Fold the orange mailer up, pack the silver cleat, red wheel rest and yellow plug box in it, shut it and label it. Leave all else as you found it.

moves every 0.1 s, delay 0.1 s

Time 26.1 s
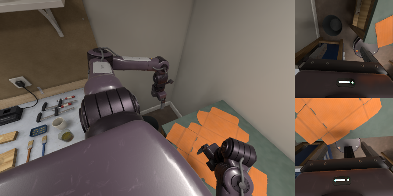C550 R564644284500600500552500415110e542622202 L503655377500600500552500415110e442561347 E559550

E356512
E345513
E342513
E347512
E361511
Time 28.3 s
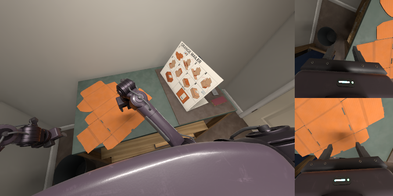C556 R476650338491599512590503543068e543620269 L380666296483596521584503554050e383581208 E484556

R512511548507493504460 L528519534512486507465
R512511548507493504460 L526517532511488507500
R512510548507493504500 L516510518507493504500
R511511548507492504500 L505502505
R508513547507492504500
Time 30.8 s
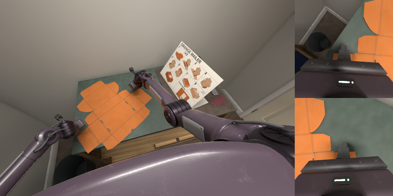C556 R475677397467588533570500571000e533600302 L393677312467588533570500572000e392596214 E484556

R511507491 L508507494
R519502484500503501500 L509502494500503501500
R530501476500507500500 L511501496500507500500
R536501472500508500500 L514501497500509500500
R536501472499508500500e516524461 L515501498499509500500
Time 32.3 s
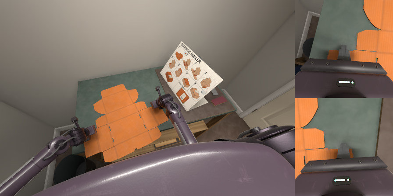C556 R520681359481588544592500540000e559622247 L411681312480588543591501540000e389593215 E484556

R530501470499509500500 L521501502500508499500
R529501470499508499500 L520501502500508499500
R522501478499506500500 L515501501499507499500
R513501487499503500500 L510501501500504499500
R506501494 L506501501500502499500
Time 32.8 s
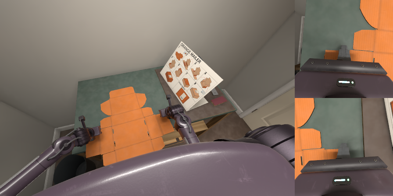C556 R533681346487588545596500528000e562620234 L419681313486588545596501528000e390594216 E484556

hold
R501501500500501500500
hold
hold
R501500500 L502500500
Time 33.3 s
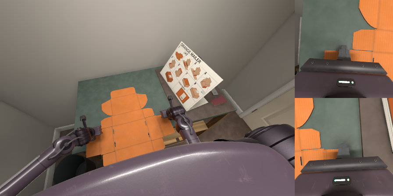C556 R534681344488588545597500526000e563619233 L420681313487588545596501527000e390595217 E484556

R501495499e499495501 L502495500e500495501
R501487499e499486501 L502487500e500486501
R501480500e500480501 L500479500e500480501
R501479499e500479502 L499478499e500479501
R501482499e499482502 L500482499e501482501
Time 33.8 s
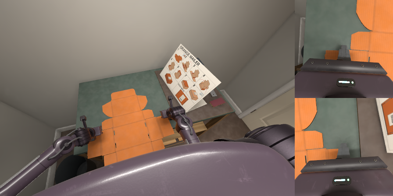C556 R534681344487588545596500526000e562620232 L420682313487588545596500526000e389596216 E484556

R500490499e499489502 L500489500e501490501
R500497500
hold
hold
hold
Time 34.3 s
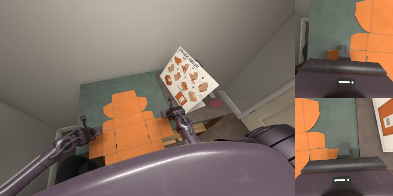C556 R534682344487588545596500526000e562619232 L420682313487588545596500527000e390595216 E484556

hold
B495501500
B482504500
B467508499
B458511499
B457512499
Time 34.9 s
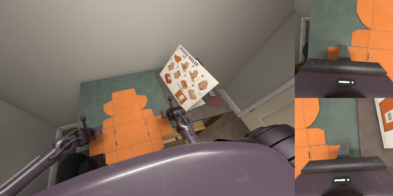C556 R534682342487589545596500526000e563619228 L420682311487589545596500527000e390594212 E484556

B465509500
B480505500
hold
hold
hold
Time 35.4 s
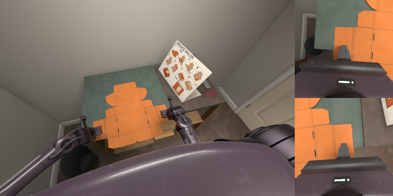C555 R534682346488588546596500526000e562619236 L420682315487588546596500527000e390595220 E484556

hold
hold
hold
hold
hold
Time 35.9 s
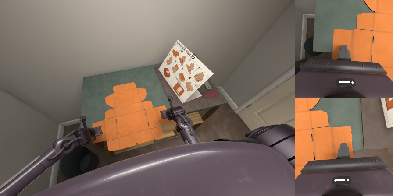C556 R534682344487588546596500526000e562619232 L420682313487588545596500527000e389594217 E484556

hold
hold
R498500505502496501500 L501500511500508500540
R495500510503492503500 L500501523501516500540
R494501514504491503500 L500501529501518499540
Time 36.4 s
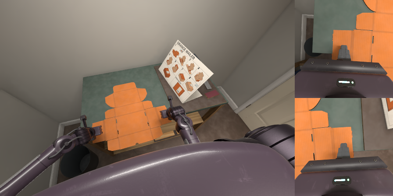C556 R533682345486588546596500529000e562619233 L420682315489588546598500522000e390595218 E484556

R494502516504490503500 L501501529501518499540
R495502516504490503500 L507501528501519500540
R495501514504491503500 L514502523501519500540
R495501513504491503500 L523501514501518499540
R495500513504490503500 L529501505501518500540
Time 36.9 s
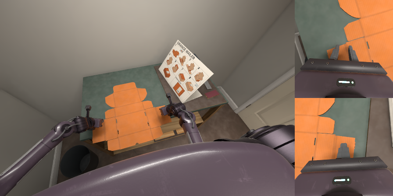C556 R530683353473583548589503546000e560621240 L423684330507587548599499486036e392597228 E484556

R494501513504490503500 L532501500501518500540
R494501514503491503500 L533501498500518499535
R494501514503491503500 L532501498500518499500
R494501514504490503500 L533501498501518500500
R493502513504490503500 L532501497501518500500
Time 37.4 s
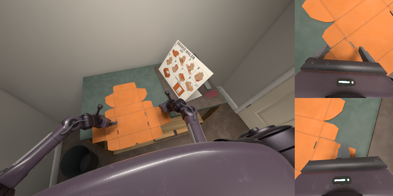C556 R526684362459578548579504561000e560622251 L440685332525587543588498453100e395599235 E484556

R493502512504491503500 L533501496501519499500e507501518
R492503511504491503500 L532501497501519499500e507500519
R491504511504490502500 L532501497501518500500
R490506510504490502500 L531502497501518500500
R490506509504491503500 L531501497501518499500
